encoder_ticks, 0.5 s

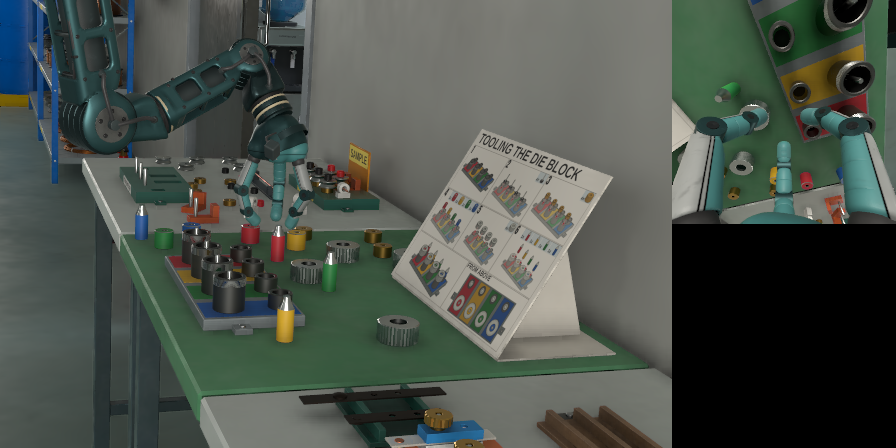R joints -20 3 112 -38 -98 -120, 408 49 909, -1 -1 -100, -63 78 0, 46, tips 0 -31 152, 27 16 152, -27 16 152. Torso joints 766. Base. Camera -43 -1561 1296, 32 92 -23, 95 -31 6
1817,2081,3320,1615,930,681,46,0,-31,152,27,16,152,-27,16,152,766,0,0,2048

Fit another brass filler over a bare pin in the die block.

1695,2223,3118,1656,1039,643,46,0,-31,152,27,16,152,-27,15,152,766,0,0,2048
